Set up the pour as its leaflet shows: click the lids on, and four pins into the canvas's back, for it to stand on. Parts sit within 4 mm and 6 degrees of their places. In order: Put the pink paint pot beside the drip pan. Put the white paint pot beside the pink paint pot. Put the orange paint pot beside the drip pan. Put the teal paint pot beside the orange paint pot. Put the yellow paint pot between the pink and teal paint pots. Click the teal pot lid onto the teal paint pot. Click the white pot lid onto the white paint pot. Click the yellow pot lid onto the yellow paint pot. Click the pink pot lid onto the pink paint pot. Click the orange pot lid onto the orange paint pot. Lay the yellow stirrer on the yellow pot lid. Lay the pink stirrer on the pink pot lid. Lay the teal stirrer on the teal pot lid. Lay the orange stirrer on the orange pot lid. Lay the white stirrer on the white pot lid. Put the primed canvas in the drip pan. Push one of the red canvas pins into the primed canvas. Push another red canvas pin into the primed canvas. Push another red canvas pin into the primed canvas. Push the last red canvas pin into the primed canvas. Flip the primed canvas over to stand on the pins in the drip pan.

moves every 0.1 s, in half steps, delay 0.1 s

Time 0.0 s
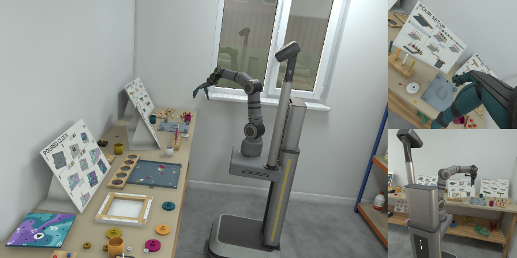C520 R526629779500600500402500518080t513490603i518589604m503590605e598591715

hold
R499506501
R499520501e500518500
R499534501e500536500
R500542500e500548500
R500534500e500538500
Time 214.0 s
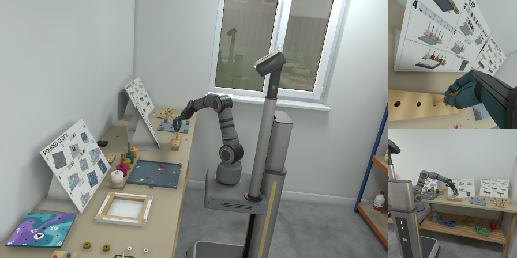C520 R489674725500600500423500564000t513533605i518545605m503544606e547602645

R500428500
R500412500
R497392500
R496380498
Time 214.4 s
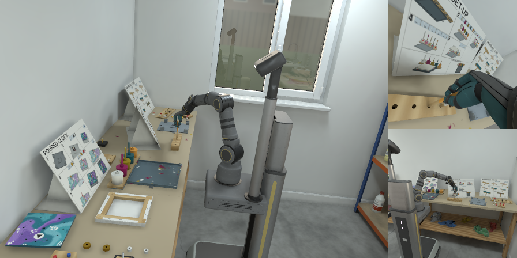C520 R490661725500600500423500564000t513533605i518545605m503544606e549600642

R485378484500498500500
R472388466500494500500
R450420435500488500500
R434456414500484500500
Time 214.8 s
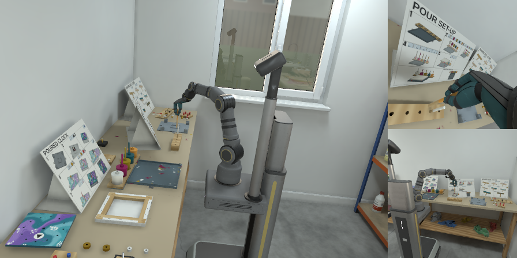C520 R488643722500600500423500563000t513533605i518545605m503544606e550600641

R421484399500480500500
R418496396500480500500
R415500396500480500500
R415500396499480501500
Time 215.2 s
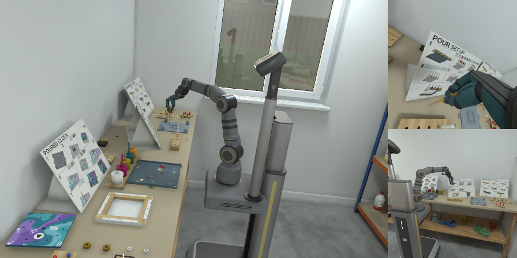C520 R473637703500600500415500553000t513533605i518545605m503544606e551598636

R414500397499480501500
R412500401499480501500
R408502405500480500500
R405502408500480500500
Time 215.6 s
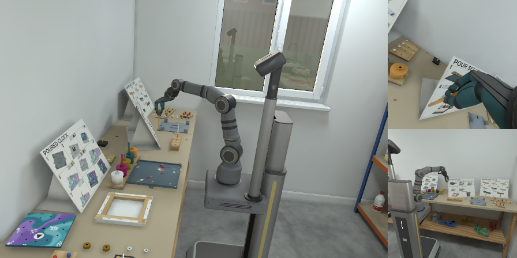C520 R458637685500600500410500543000t513533605i518545605m503544606e547599634

R403500409500480500500
R402502411500480500500
R403512415499480501500
R408530421499482501500
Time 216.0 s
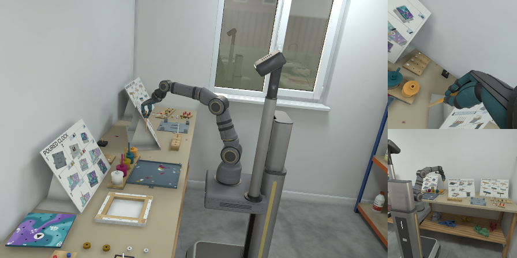C520 R441637669501600500405500531000t513533605i518545605m503544606e537603634

R428556441499486501500
R453576462501490501500
R478572482
R493552493
